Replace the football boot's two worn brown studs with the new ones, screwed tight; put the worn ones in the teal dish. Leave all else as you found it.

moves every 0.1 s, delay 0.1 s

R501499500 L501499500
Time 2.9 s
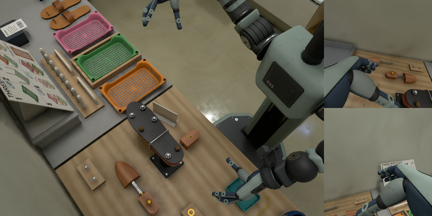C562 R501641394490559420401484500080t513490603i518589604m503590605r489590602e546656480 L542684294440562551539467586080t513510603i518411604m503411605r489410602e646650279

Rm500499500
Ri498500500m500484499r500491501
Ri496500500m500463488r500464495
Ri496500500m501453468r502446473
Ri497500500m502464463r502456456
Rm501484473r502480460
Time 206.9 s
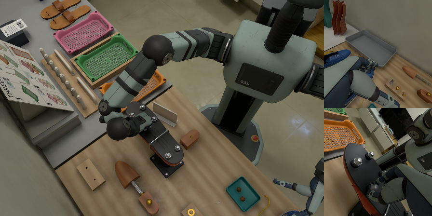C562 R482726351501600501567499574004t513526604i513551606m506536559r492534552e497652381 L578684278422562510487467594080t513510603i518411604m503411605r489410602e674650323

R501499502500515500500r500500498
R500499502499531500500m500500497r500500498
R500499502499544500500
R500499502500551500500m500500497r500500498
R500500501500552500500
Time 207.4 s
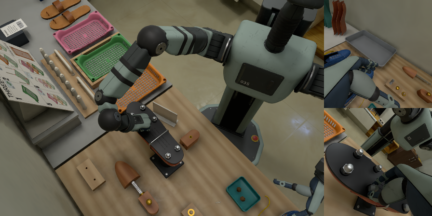C562 R482726351501600500597499525004t511526604i514550606m506537555r492534550e493649391 L578684278422562510487467594080t513510603i518411604m503411605r489410602e674650323

R500500501500553501500
R500500502500553501500t505515495m500501499r500501498
R499500502499553501500e511476528
R499500502499553500500
R499500503500552500500
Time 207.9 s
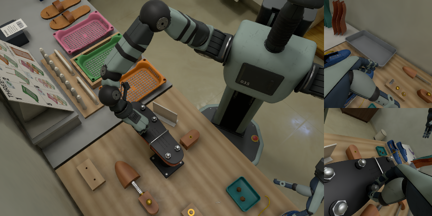C562 R482726350501600500577499436004t511527604i514551606m506537553r492535547e497637405 L578684278422562510487467594080t513510603i518411604m503411605r489410602e674650323

R499500503500552501500t506514496i502485495r500501499
R500500503500553501500
R500500503500553501500
R500500503500553501500
R501500502500553501500
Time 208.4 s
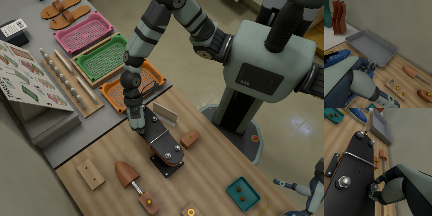C562 R482726350501600500494500400004t513527604i515552606m506538553r492536546e511626411 L578684278422562510487467594080t513510603i518411604m503411605r489410602e674650323

R501500502500553501500
R501500501499550501500
R501499501499538501500
R501499501499525501500t502510497i500488496
R501500501500513500500t501504499i500496499
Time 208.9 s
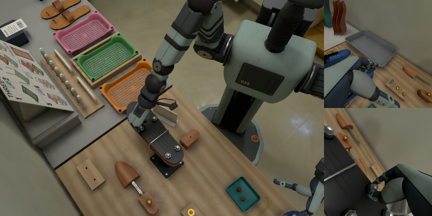C562 R482726351500600500430500429005t514527605i515551606m506538553r492536546e529622400 L578684278422562510487467594080t513510603i518411604m503411605r489410602e674650323

R501500501500506500500t501500500i500501500
R501500501500500500500t501500500i501501500
R500500501500497500500t501500500i501501500
R500500501500491500500t500499500
R500500501501483500500t500497500i500503500
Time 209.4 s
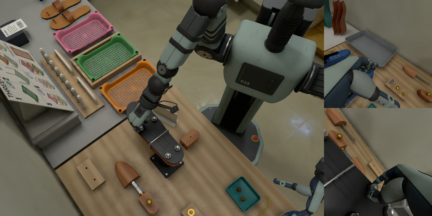C562 R482727351500600500428500431007t514525605i515554606m506538553r492536546e531623398 L578684278422562510487467594080t513510603i518411604m503411605r489410602e674650323

R500500502501469499500t499493499i499507499m500499503r500499503
R499500502501456499500t499494500i498508499m500499506r500498505
R498500502500449499500t499496500i498504499m500499506r500498507
R499500502500448500500i499500500m500500505
R500500501500448500500m500500504r500500504
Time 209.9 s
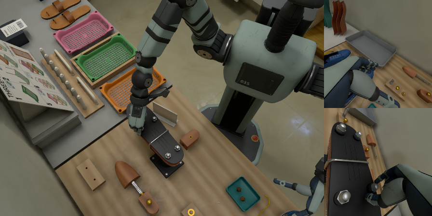C562 R482726351501600500494501400016t513519605i513561605m506536559r492534553e511626411 L578684279422562510487467594080t513510603i518411604m503411605r489410602e674650323

R501500500500447500500
R501499500500447500500
R501499501500448500500
R501499501501448499500
R502499501501448499500
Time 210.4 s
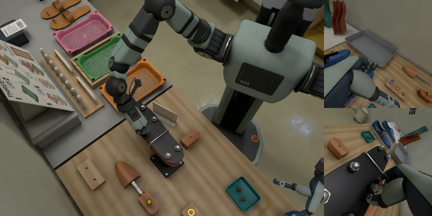C562 R481726351500600500577500437016t513519605i513559606m506536562r492534555e497637406 L578684278422562510487467594080t513510603i518411604m503411605r489410602e674650323

R502499500501448500500
R502499501500448500500
R502499501500448500500
R502499501501448500500t500502500i500497500
R502499501501448500500t500505500i500494500
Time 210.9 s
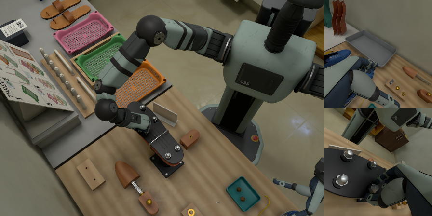C562 R481726351500600500597500526016t513519605i513559606m506536562r492534555e493649391 L578684278422562510486467594080t513510603i518411604m503411605r489410602e674650323

R502500501501451500500t500505500i500494500
R502500501500463500500t499505500i500493500
R502500501500476500500t500504500i501493500
R501499502500489500500t500505500i501493500
Rt500501500i501496499
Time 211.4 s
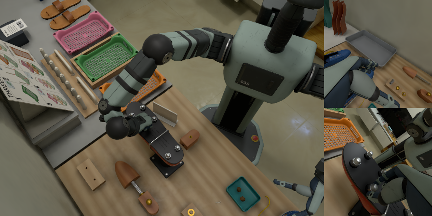C562 R482726351501600500566500575006t513525605i513552607m506536562r492534555e498652381 L578684278422562510487467594080t513510603i518411604m503411605r489410602e674650323

Rt500506498i501492497
Rt501512496i502487495m500500498r500500498
Rt501515495i503484494m500500497
R500500501500507500500r500500497
R500500502500516500500i502484494m500500497
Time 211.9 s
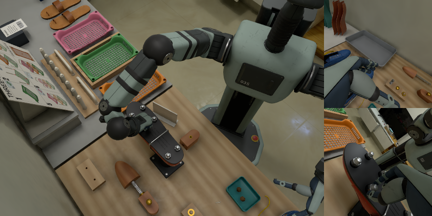C562 R482726351501600500569499572004t513526604i515551606m506536559r492534553e497652381 L578684278422562510487467594080t513510603i518411604m503411605r489410602e674650323

R499500502500531500500i501483494m500500497r500500498
R499500502500544500500t502514496r500500498
R499500502499551500500i503484494m500500497r500500498
R499500502500552500500
R499500501500553501500t505514496m500500497r500500498
